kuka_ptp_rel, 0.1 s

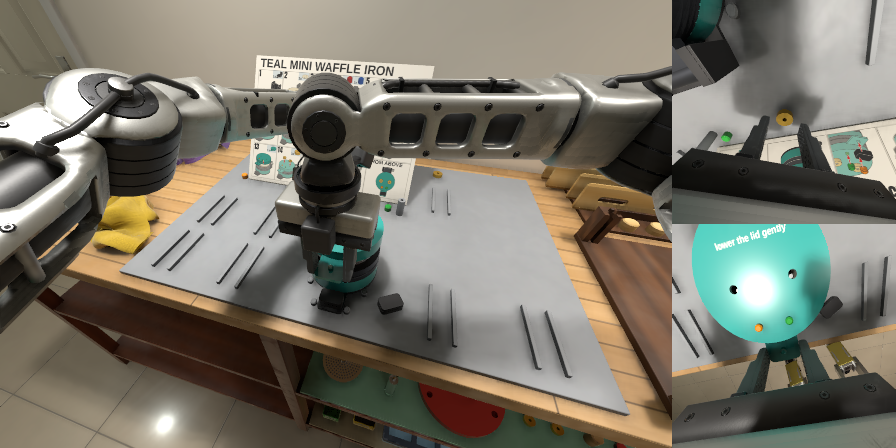R joints 97 14 -90 104 97 -90 -74, 361 14 108, 0 0 -100, -27 -96 0, 41. L joints 97 -2 -121 39 122 -62 -10, 623 6 46, 18 -18 -97, 71 71 0, 40. Torso joints 394. Base. Head 1 42. Camera 124 2 404, 74 1 -67, 2 -100 0

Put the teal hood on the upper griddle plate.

R: PTP_REL {A1 -0.19, A2 0.02, A3 -0.16, A4 0.05, A5 -0.22, A6 0.16, A7 0.02}
R: GRIP(1.2)
L: PTP_REL {A1 -0.29, A2 0.01, A3 0.00, A4 -0.04, A5 -0.16, A6 0.21, A7 -0.02}
